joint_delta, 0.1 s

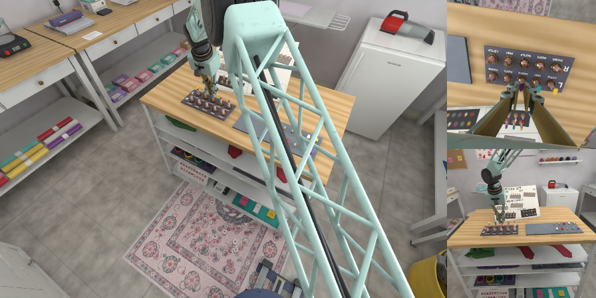R joints -48 64 59 -14 48 57, 789 764 77, 24 0 -97, 0 100 0, 12. Torso joints 217. Camera 44 248 778, 52 31 -80, 51 -86 0

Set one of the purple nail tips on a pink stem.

R500502501499497501488
